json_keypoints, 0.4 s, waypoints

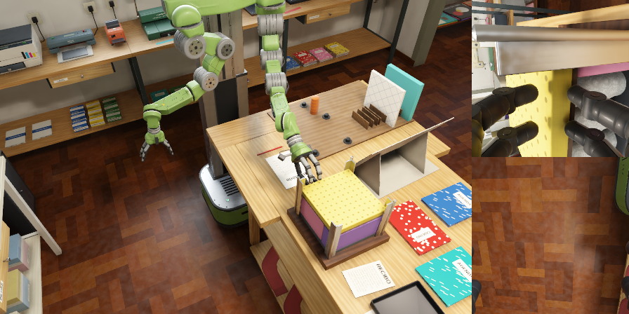R 128 -474 805, 2 -13 -99, 0 99 -13, 126, tips 18 -74 147, 18 74 147, -18 74 147, -18 -74 147. L 803 7 1047, 89 -1 -46, -46 1 -89, 24, tips 18 21 146, 18 -18 145, -18 -18 145, -18 22 147. Base. Camera 1530 -565 2070, -67 25 -70, 40 92 -6
{"right": {"points": [125.6, -457.9, 924.3, 128.5, -546.4, 815.2, 128.5, -401.6, 795.6], "thumb": [18.4, -73.9, 146.7], "index": [18.4, 73.7, 146.7], "middle": [-18.4, 73.7, 146.7], "ring": [-18.4, -73.7, 146.7]}, "left": {"points": [696.4, 8.3, 1102.3, 792.7, 7.2, 1027.5, 813.0, 6.9, 1066.4], "thumb": [18.2, 21.5, 146.4], "index": [18.4, -18.4, 145.4], "middle": [-18.4, -18.1, 145.0], "ring": [-18.4, 21.5, 147.4]}, "base": [0.0, 0.0, 0.000]}

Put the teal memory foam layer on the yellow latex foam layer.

{"right": {"points": [125.3, -457.7, 924.4, 128.2, -546.3, 815.4, 128.2, -401.6, 795.7], "thumb": [18.4, -73.8, 146.7], "index": [18.4, 73.6, 146.7], "middle": [-18.4, 73.6, 146.7], "ring": [-18.4, -73.6, 146.7]}, "left": {"points": [693.5, 8.0, 1102.8, 788.1, 7.1, 1024.7, 811.7, 6.8, 1069.9], "thumb": [18.2, 22.9, 146.4], "index": [18.4, -23.3, 146.5], "middle": [-18.4, -23.1, 146.1], "ring": [-18.4, 23.8, 146.4]}, "base": [0.0, -0.1, 0.000]}
